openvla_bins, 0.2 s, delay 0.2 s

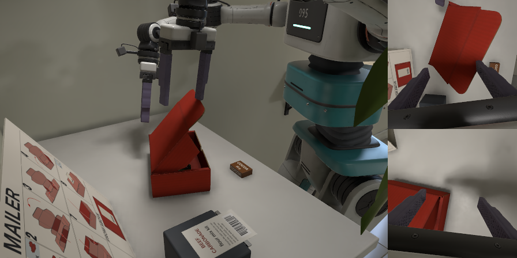R -159 -42 874, -9 99 15, -20 -16 97, 110. L -28 -79 671, -11 91 41, 76 -18 62, 100. Base. Camera 1256, -2 -90 -43

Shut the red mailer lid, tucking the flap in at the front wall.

131 154 104 128 129 126 220 128 128 128 128 128 128 198 128 128 128
